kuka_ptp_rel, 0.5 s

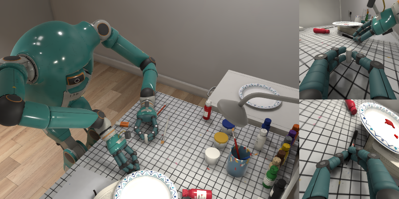R joints -57 147 68 113 -152 61 -4, 613 -224 20, 78 -9 -62, 15 -93 33, 1, tips 0 -10 145, 12 5 145, -12 10 147. L joints 64 41 -46 105 -139 17 -82, 567 -74 27, 50 -85 -17, -87 -50 -2, 11, tips 0 14 146, 12 -14 147, -12 -14 147. Torso joints 327. Camera 989 -708 844, -42 66 -63, 85 53 -1

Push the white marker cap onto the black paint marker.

R: PTP_REL {A1 4.98, A2 -3.36, A3 -6.71, A4 11.82, A5 -3.33, A6 5.35, A7 6.88}
R: GRIP(0.0)
L: PTP_REL {A1 0.13, A2 0.03, A3 0.23, A4 0.28, A5 -0.03, A6 0.37, A7 0.09}
L: GRIP(0.0)
SET_torso({t1 -2.0})
